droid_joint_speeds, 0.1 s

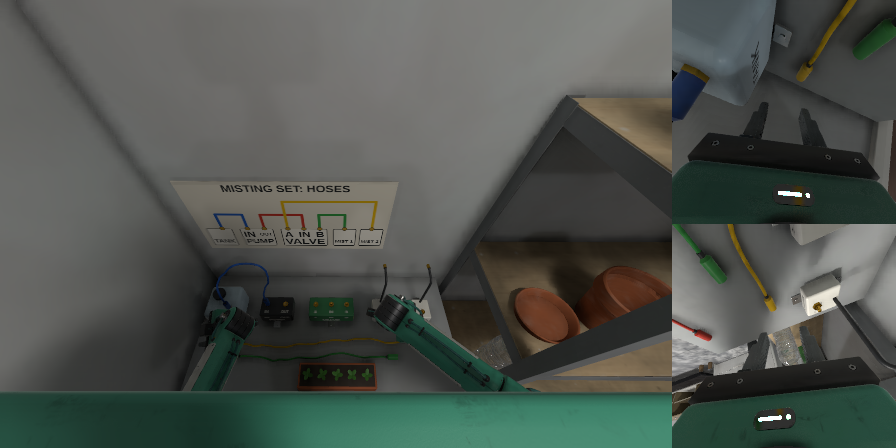R joints 6 26 -47 102 -5 -106 -36, 399 -252 898, 10 -53 -84, 98 -11 18, 46. L joints -12 12 -10 95 -37 -87 -63, 388 419 870, 9 72 -69, -97 -10 -22, 46. Torso joints 917. Base. Head 0 49. Camera 131 0 1705, 65 0 -76, 0 -100 0

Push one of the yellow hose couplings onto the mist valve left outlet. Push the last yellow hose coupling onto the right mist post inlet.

[0.10, 0.02, -0.13, -0.38, 0.17, 0.14, -0.42, 0.59, 0.13, 0.07, -0.08, -0.18, 0.23, -0.19, -0.58, 0.58, 0.001, 0.000, 0.000, 0.00, 0.00, 0.00]
